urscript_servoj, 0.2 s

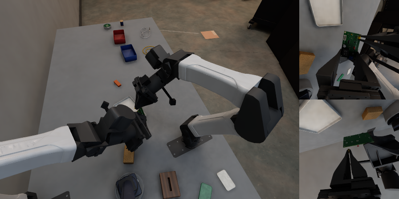R joints 15 -29 132 52 37 -53, 230 -136 144, 4 84 -54, -99 11 9, 4. L joints 80 0 123 11 91 -98, 183 -124 122, 14 -71 -69, -2 -70 71, 44. Camera -93 -32 637, 54 -26 -80, -43 -90 0
servoj([0.2615, -0.5136, 2.3033, 0.9085, 0.6465, -0.9230]) # right
rq_move(241) # right
servoj([1.3951, 0.0007, 2.1439, 0.1916, 1.5886, -1.7120]) # left
rq_move(106) # left

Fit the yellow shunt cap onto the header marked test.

servoj([0.2615, -0.5190, 2.3173, 0.9026, 0.6465, -0.9254]) # right
rq_move(255) # right
rq_move(123) # left
